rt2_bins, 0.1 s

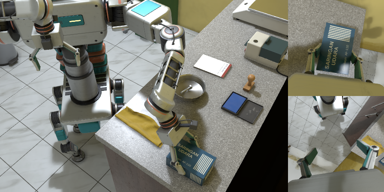R 419 8 224, 0 0 -100, 0 100 0, 144. L 795 454 36, 33 35 -88, 73 -68 0, 99. Camera 1320 269 993, -67 5 -74, 13 99 -5

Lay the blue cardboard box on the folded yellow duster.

0 128 128 128 128 128 128 0 119 121 139 128 128 128 85
